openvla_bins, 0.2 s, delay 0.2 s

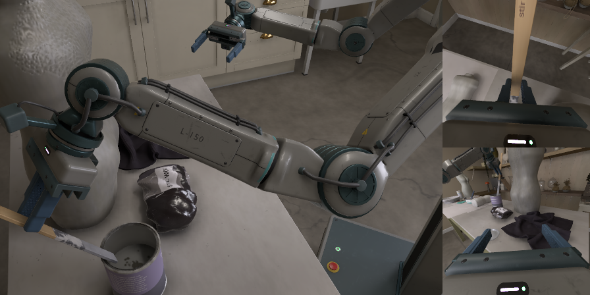R -28 -282 1188, -48 70 -52, -87 -33 36, 110. L -265 96 558, -52 82 22, -59 -54 60, 21. Camera 756, 1 -74 -67

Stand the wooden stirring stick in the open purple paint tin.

128 128 128 128 128 128 255 138 139 149 128 128 128 20
